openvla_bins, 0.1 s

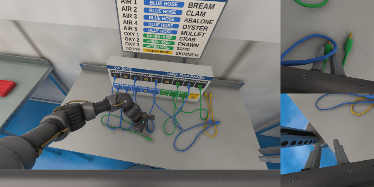R 491 245 509, -53 41 74, 60 -44 67, 30. L 42 225 790, 41 66 63, -39 76 -53, 15. Base. Head 0 54. Camera 791, 0 -58 -81

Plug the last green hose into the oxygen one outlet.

128 128 128 128 128 128 69 116 122 128 128 128 128 0 128 128 128 128 128
